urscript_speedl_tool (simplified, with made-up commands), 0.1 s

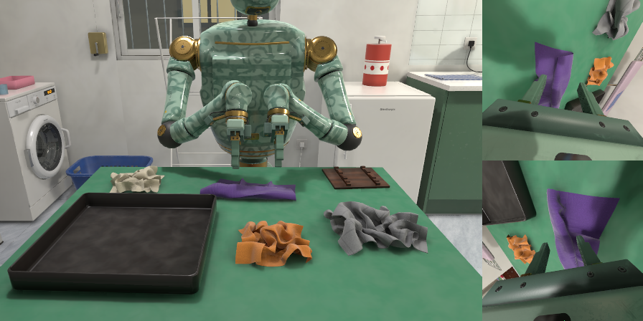R -19 394 1011, -2 88 -48, 2 48 88, 53. L 110 390 1029, -2 78 -62, -3 -62 -78, 61. Base. Camera 479, 0 36 93, 100 1 0

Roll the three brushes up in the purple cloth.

right: speedl(in_tool([0.002, -0.020, 0.024, -0.38, 0.00, -0.08]), a=5)
right: rq_move(125)
left: speedl(in_tool([-0.010, 0.024, 0.029, 0.51, -0.03, 0.01]), a=5)
left: rq_move(107)
set_base([0.000, 0.000, 0.00])
